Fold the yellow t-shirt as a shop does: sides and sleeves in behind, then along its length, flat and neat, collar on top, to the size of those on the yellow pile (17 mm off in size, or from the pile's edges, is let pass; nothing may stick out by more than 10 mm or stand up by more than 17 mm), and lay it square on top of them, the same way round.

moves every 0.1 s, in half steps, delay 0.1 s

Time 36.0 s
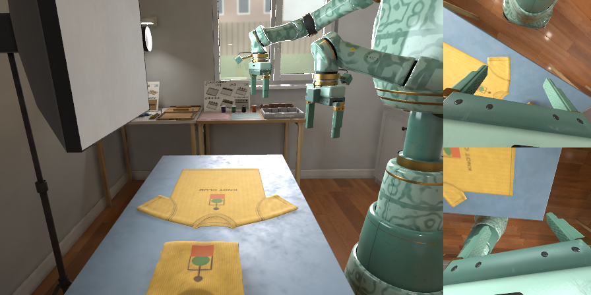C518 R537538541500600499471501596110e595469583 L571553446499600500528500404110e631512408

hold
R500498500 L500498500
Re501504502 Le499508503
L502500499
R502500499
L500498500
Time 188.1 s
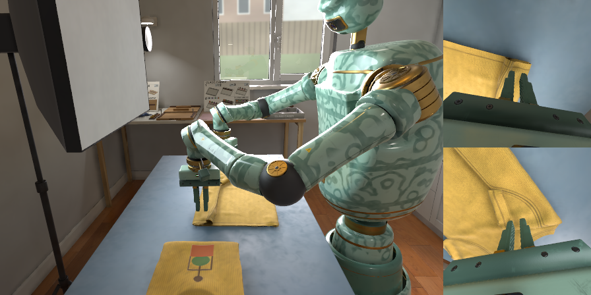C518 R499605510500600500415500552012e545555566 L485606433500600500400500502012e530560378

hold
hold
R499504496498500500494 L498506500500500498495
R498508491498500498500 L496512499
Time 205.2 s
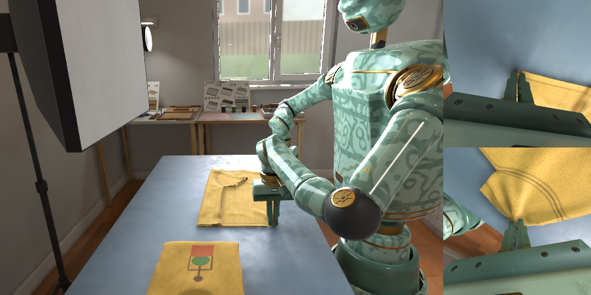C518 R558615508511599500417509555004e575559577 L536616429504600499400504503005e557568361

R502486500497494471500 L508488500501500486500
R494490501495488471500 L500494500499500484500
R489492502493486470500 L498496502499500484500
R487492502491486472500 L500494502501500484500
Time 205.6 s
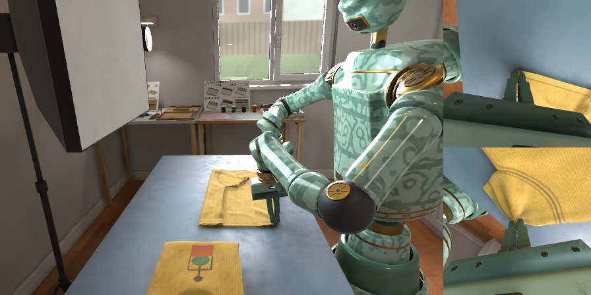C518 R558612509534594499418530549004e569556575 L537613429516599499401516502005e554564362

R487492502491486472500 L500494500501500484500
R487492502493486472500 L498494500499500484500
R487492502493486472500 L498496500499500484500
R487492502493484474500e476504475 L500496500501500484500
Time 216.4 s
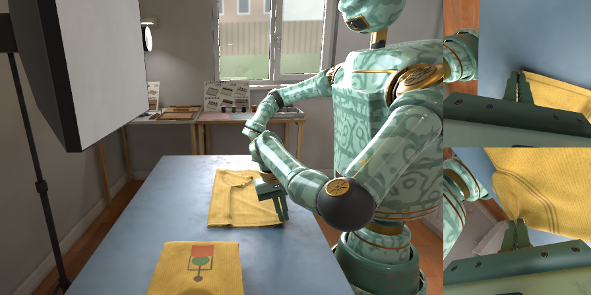C518 R560611509559580497427555539004e560547572 L544612428526597499403526502005e554563361

R487496504489486482500 L500496500500500488500
R485496503490486488500 L500496502500500490500
R481498505489488494500 L500496502500500490500
R479498504489488496500 L500496500500500490500
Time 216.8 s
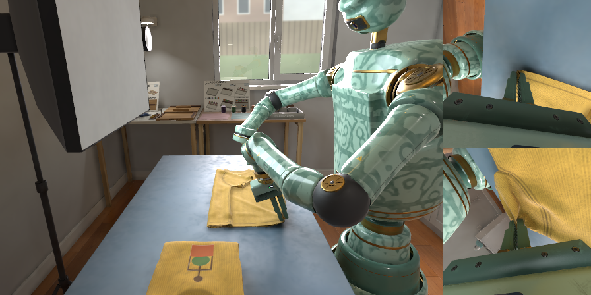C518 R557610510570572499431567526004e556548568 L544611429536593499407536502005e552561362

R479500502488488498500 L500496500500500490500
R477498502488488498500 L500496502500500490500
R477498504488488498500 L500496502500500492500
R477498504488488498500 L500496502500500492500
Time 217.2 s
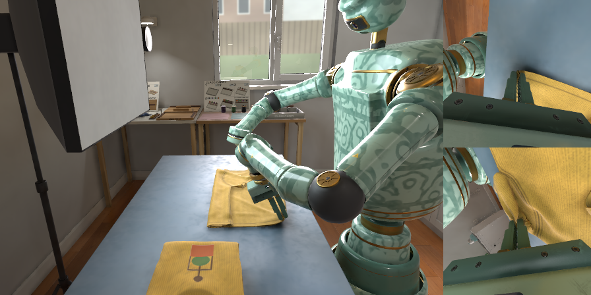C518 R552610511571570498431571514004e555548565 L544611429543590499410543502005e550560364

R479498504488488498500 L500496500500500492500
R479498504488488498500 L498498500500500490500
R479500502488488498500 L500498500500500490500
R487500502
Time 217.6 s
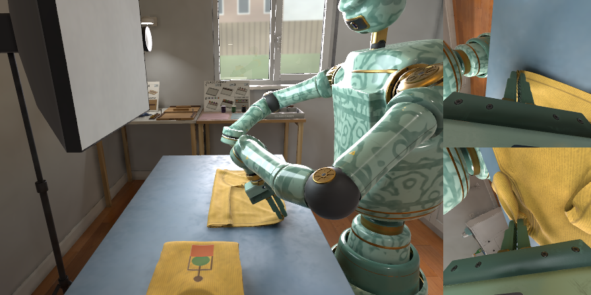C518 R548610512573569498431573503004e553548564 L543610429548588499412548502005e549560365

L500498500
hold
hold
R500500500498500500500
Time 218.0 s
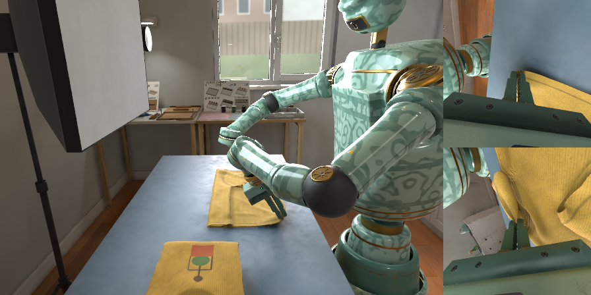C518 R546610512573568499432573499004e553549563 L543610429550587499413550502005e549559365

hold
R498498500498498500500 L500498500500500498500
R490498500496494501500 L498496502499500494500
R484498501492492500500 L498496502500500492500
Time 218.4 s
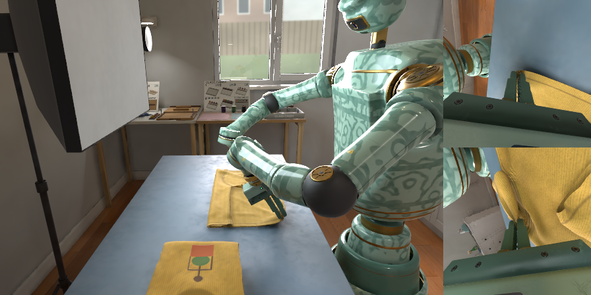C518 R545610512573568499432573496004e552549562 L543610429552586498414552502005e548559366

R483498503491492502500 L496496501500500492500
R483498503491492502500 L496496499500500492500
R483498503491492502500 L496496501500500490500
R484500501492492500500 L496496501500500490500
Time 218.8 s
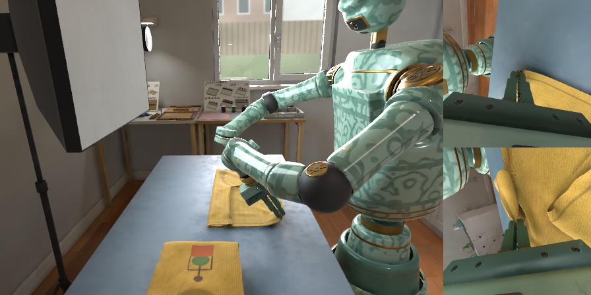C518 R541610512572569498431571487004e551549561 L542609429557582498418557502005e546558368

R484500501492492500500 L496496501500500490500
R484498501489490502500 L494496501501500492500
R481496503489490504500 L492496500501500492500
R481496503491490502500 L490498500500500492500
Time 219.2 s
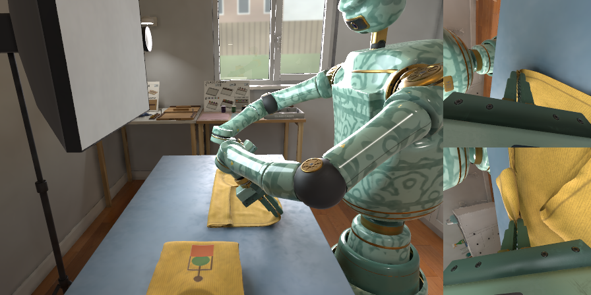C518 R537609513572570498432570479004e550549559 L540609429562578499422562502005e545557370

R482496501493492503500 L490500500500500492500
R480494500491492504500 L488500500499500494500
R479494502491490504500 L488498500499500494500
R484496501493492503500 L492498500501500494500
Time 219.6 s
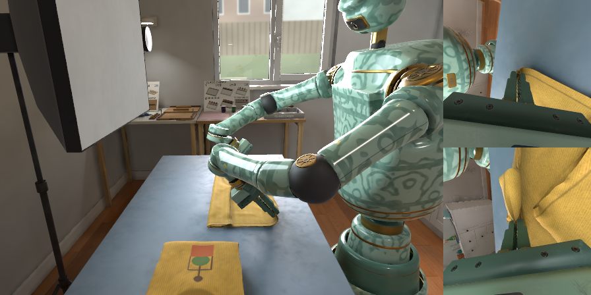C518 R532608513570572498432566469004e549549557 L538609429567574498426567501005e543556373

R492498500
hold
hold
hold
hold
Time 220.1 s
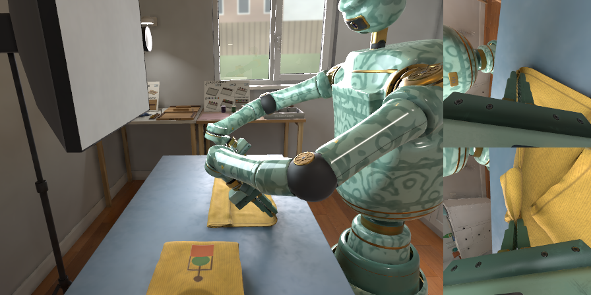C518 R531608513569572498432565467004e549549556 L537609430568573498427568502005e543556374

R494498501498498502500 L494500499498500498500
R486496499495494503500 L488502500
R482494501493494503500 L484502499500500498500
R482494501493494503500 L486502499501500496500
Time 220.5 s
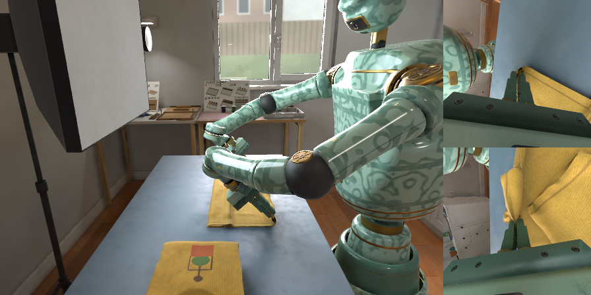C518 R529608513569573498432563464004e548549555 L535609429569572498428569502005e542555376

R482494501495494505500 L486502499
R482494499495494505500 L486502501498500498500
R484496499495496503500 L486502499
R484498499497496504500 L488502500500500500500
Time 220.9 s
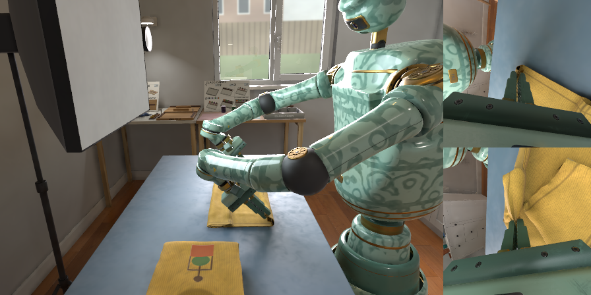C518 R525607513567575498431560459004e547548553 L531610429571571498429571501005e541554379

R484500499497496504500 L490502500
R482498499497496504500 L490502500
R482498499497496504500 L488504500
R484498499497496504500e498508489 L490504500
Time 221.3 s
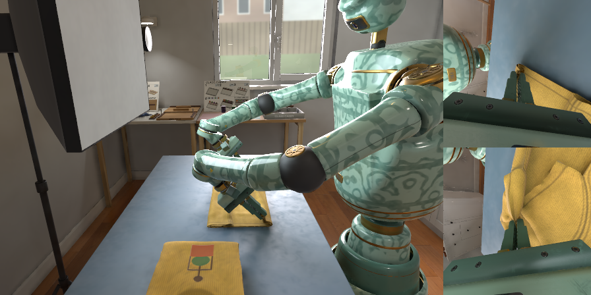C518 R521607513565576498431558456004e545548551 L529611429571571498429571501005e540554381

R492500500498498502500
L498498500
L500498500
hold
